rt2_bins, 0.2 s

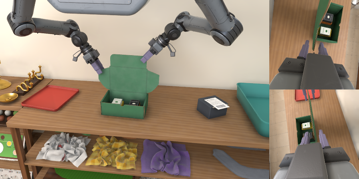R 428 -89 1146, 1 67 -74, 100 0 1, 35. L 428 161 1058, -2 -55 -84, -100 0 3, 36. Base. Camera -789 -244 1544, 89 15 -43, 17 -98 1

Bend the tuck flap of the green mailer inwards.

0 128 128 128 128 128 128 255 128 128 128 128 128 128 255 128 128 128
